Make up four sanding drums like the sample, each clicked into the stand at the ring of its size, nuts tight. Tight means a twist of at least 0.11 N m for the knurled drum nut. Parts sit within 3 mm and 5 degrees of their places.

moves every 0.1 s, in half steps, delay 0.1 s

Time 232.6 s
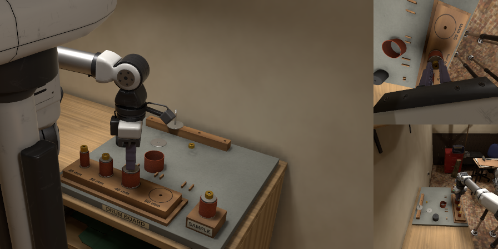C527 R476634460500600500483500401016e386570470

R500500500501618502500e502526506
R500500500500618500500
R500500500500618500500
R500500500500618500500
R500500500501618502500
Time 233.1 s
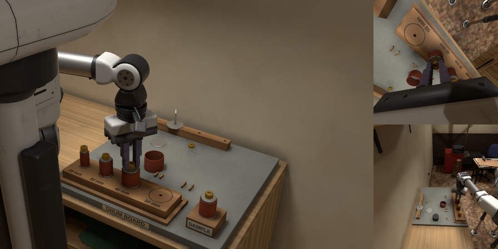C527 R476634460500600500406500466016e386576470

R500500500501618502500
R500500500501618502500
R500500500500618500500
R500500500500618500500
R500500500501618502500e502522504
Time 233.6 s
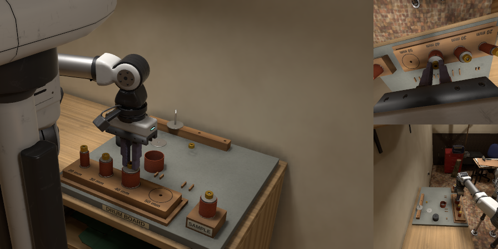C527 R476634460500600500423500564016e386579471

R500500500501614502500
R500500500500598500500
R500500500500576500510
R500500500501546502500
R500500500501516502500
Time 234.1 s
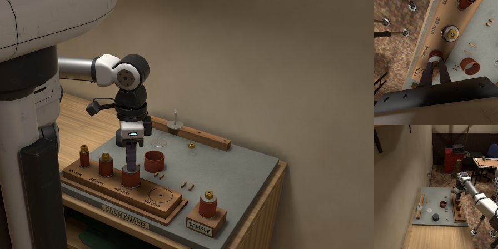C527 R476634460500600500489500599016e387582471

R500500500500462500500
R500500500499412498500
R500500500500386500500
R500500500500382500500
R500500500500382500500
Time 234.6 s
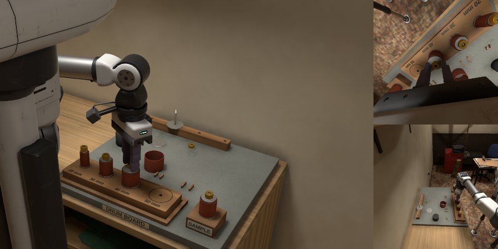C527 R476634460500600500428499569026e387579471

R500500500499382498500
R500500500500382500500
R500500500500382500500e497490499
R500500500500382500500
R500500500499382498500
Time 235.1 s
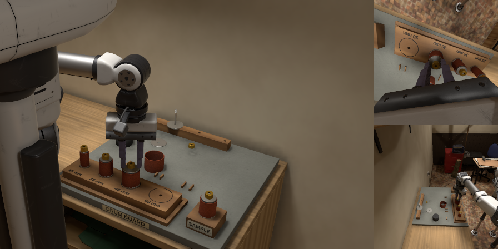C527 R476634460500600500402500482026e387576471

R500498500500382500500
R500500500500382500500
R500500500500382500500e499486498
R498500501500382500500
R500500500502382499500
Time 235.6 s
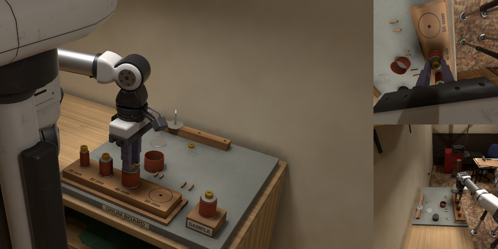C527 R476634460499600500476500403026e387571470

R500500500502382499500
R500500500499384498500
R500500500499382498500e500484496
R500500500500382500500
R502500499500382500500
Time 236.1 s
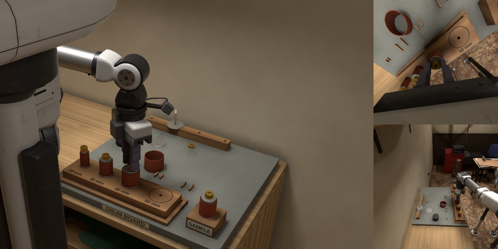C527 R476634461500600500572500430026e387565469

R502500499500382500500
R500500500500382500500e503482497
R500500500500382500500
R500500500500382500500
R500500500500382500500
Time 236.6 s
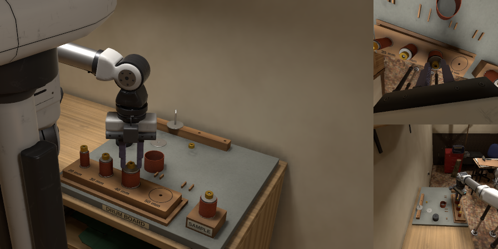C527 R476634461500600500596500527026e388559468

R499500498500386500500
R500500500500400500500
R500500500500420500500e503484497
R500500500500452500500
hold
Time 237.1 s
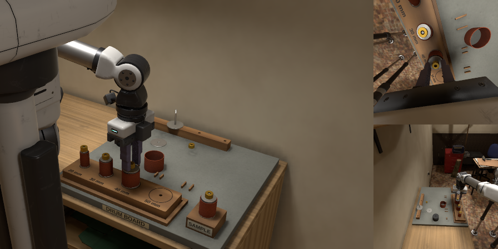C527 R476634460500600500549500587026e389554467

hold
R500500500500502500484
hold
R500500500500500500500
hold
hold
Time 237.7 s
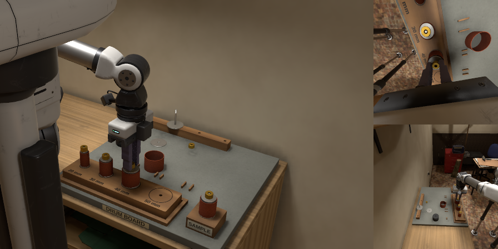C527 R476634460500600500548500588017e389554467

hold
hold
R500500500500500500493
R500500500500500500504
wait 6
R500500500500546500500
R500500500500592500500
R500500500500616500500
R500500500500618500500
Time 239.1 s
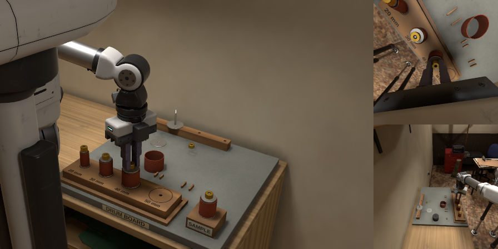C527 R476634460500600500579500561016e388556467

R500500500500618500500e494534507
R500500500500618500500
R500500500500618500500
R500500500500618500500
R500500500500618500500
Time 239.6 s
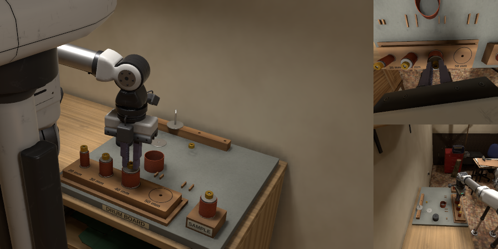C527 R476634460500600500592500462016e387563469

R500500500500618500500
R500500500500618500500
R500500500500618500500
R500500500500618500500e502526504
R500500500500618500500
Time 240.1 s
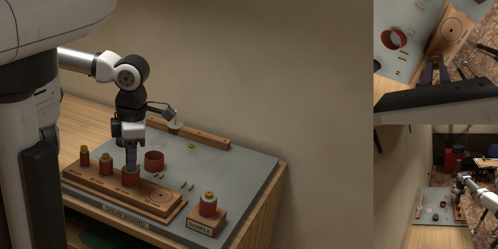C527 R476634460500600500513500401016e387568469

R500500500500618500500
R500500500500618500500
R500500500501618502500
R500500500501618502500
R500500500500618500500
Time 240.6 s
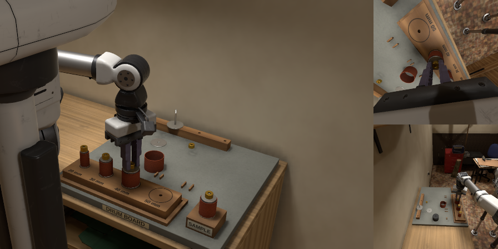C527 R476634460500600500421500439016e386573470

R500500500500618500500e501524502
R500500500500618500500
R500500500501618502500
R500500500500618500500
R500500500500618500500
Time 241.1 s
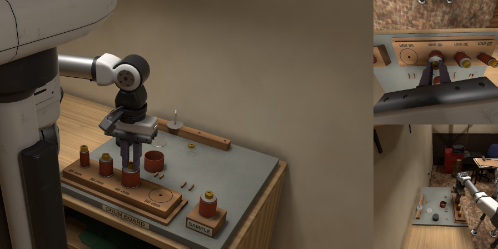C527 R476634460500600500407500538016e386578471

R500500500500618500500
R500500500501614502500
R500500500501598502500
R500500500500576500510
R500500500500546500500
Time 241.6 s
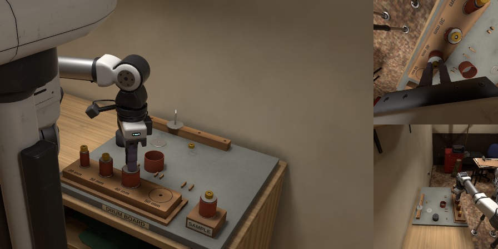C527 R476634460500600500482500598016e387581471

R500500500500514500500
R500500500500462500500e500500500
R500500500500414500500
R500500500500388500500
R500500500500382500500
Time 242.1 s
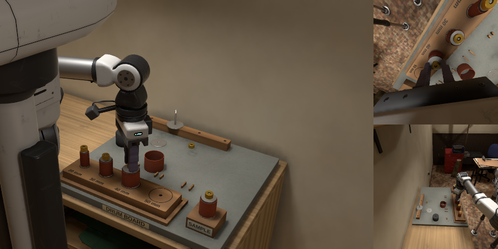C527 R476634460500600500445500583026e387580471

R500500500500382500500e500492500
R500500500500382500500
R500500500500382500500
R500500500500382500500
R500500500500382500500
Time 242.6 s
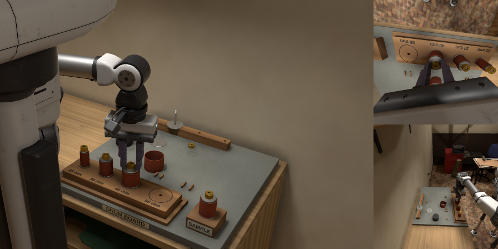C527 R476634460499600500400499494026e387577471

R500500500499382498500
R500500500499382498500
R500498500500382500500
R500498500500382500500e504486498
R500500500500382500500
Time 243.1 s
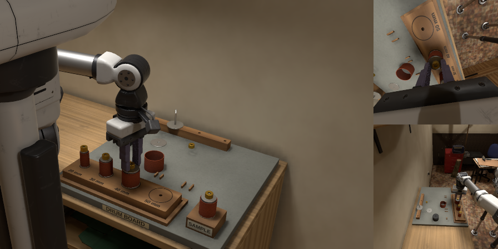C527 R476634460500600500446500416026e387573470

R500500500500382500500
R500500500500382500500
R500500500502382499500
R500500500502382499500e498482496
R500500500500382500500
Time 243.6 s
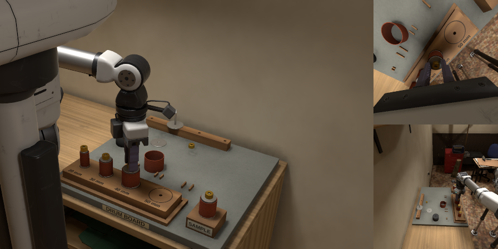C527 R476634460500600501555501417026e387567469

R500500500500382500500
R500500500500382500500
R500500500500382500500
R500498500499382498500e501480493
R500498500500382500500
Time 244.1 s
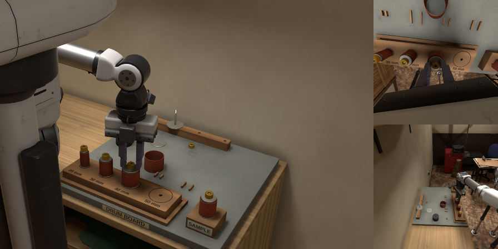C527 R476634461500600500600500496026e388562469

R499500498500382500500
R500500500500386500500e504474494
R500500500500400500500
R500500500500420500500
R500500500500452500500
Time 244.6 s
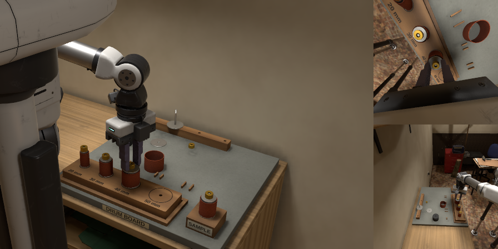C527 R476634461500600500556500583026e389554467

hold
R500500500
R500500500500502500482
hold
hold
hold
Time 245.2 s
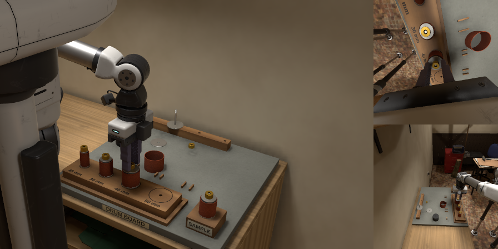C527 R476634460500600500549500587022e389554467

hold
hold
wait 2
R500500500500546500500
R500500500500592500500e494528507
R500500500500616500500
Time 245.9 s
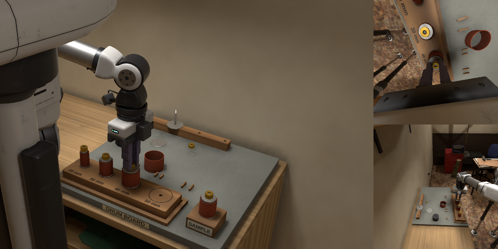C527 R476634460500600500566500575016e388556467

R500500500500616500500
R500500500500618500500
R500500500500618500500
R500500500500618500500
R500500500500618500500
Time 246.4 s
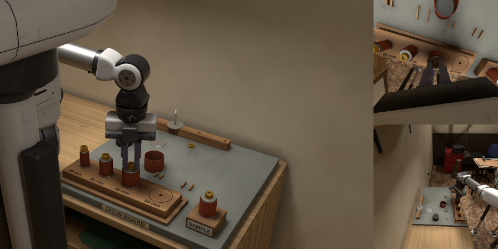C527 R476634460500600500598500482016e387563469

R500500500500618500500e498530505
R500500500500618500500
R500500500500618500500
R500500500500618500500
R500500500500618500500
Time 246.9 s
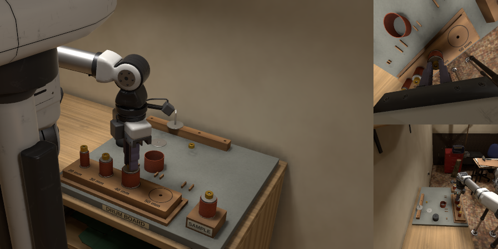C527 R476634460500600500533500406016e387569470

R500500500500618500500
R500500500500618500500
R500500500501618502500
R500500500501618502500
R500500500500618500500e499526503
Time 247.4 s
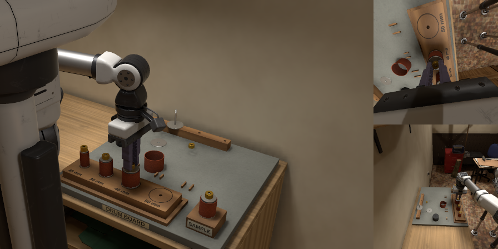C527 R476634460500600500435500424016e387573470

R501500502500618500500
R501500502500618500500
R501500502500618500500
R500500500500618500500
R500500500500618500500
